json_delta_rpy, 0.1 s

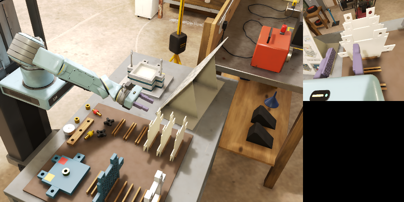R 691 -83 164, 98 1 -21, 1 -100 0, 42. Base. Camera 1027 -869 962, -28 69 -66, 91 40 4

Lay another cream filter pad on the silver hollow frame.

{"arm": {"position": {"x": 4.0, "y": -0.2, "z": -2.0}}}
